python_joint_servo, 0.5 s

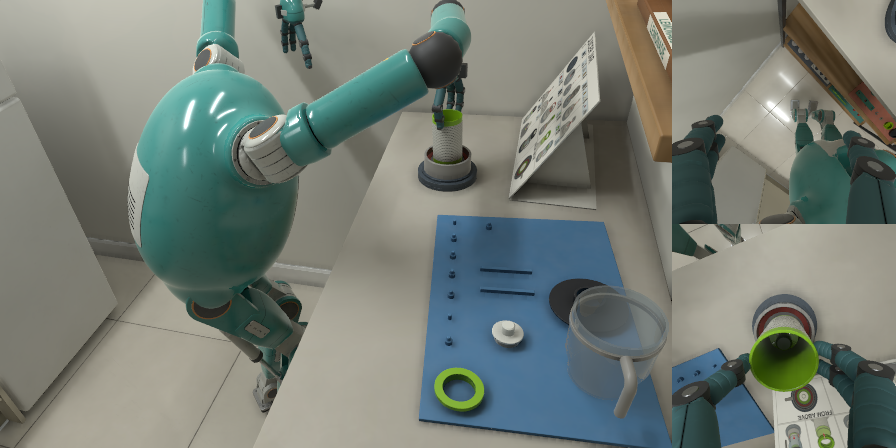R joints 134 53 -96 87 115 -86 23, 531 -105 168, 1 -3 -100, 82 57 -1, 64, tips 0 -42 145, 12 39 146, -12 39 147. L joints 153 95 -86 131 -45 101 -19, 287 236 278, 0 0 -100, 0 -100 0, 126, tips 0 75 145, 12 -74 147, -12 -74 147. Torso joints 417. Base. Camera -142 -1112 767, 27 75 -60, 91 -40 -9
right.servo_j([2.336, 0.930, -1.680, 1.520, 2.007, -1.498, 0.405])
right.gripper.move(0.064)
right.move_thumb(0.000, -0.042, 0.145)
right.move_index(0.012, 0.039, 0.146)
right.move_middle(-0.012, 0.039, 0.147)
left.servo_j([2.673, 1.662, -1.492, 2.282, -0.783, 1.771, -0.331])
left.gripper.move(0.126)
left.move_thumb(0.000, 0.075, 0.145)
left.move_index(0.012, -0.074, 0.147)
left.move_middle(-0.012, -0.074, 0.147)
torso.move(0.417)
base.move(0.000, 0.000, 0.000)

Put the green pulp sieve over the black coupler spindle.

right.servo_j([2.315, 0.947, -1.670, 1.504, 2.024, -1.494, 0.372])
right.gripper.move(0.070)
right.move_thumb(0.000, -0.045, 0.145)
right.move_index(0.012, 0.042, 0.147)
right.move_middle(-0.012, 0.043, 0.147)
